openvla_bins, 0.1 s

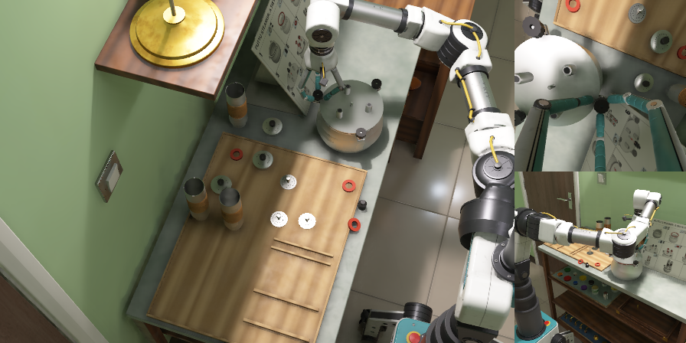R 165 -208 1931, 4 47 88, -88 -40 25, 29, tips 0 -21 199, 19 11 199, -18 10 199. Base. Camera 1747, -4 -47 -88

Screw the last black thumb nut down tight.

128 128 128 128 128 127 32 128 131 126 123 126 126 134 125 126 128 128 128
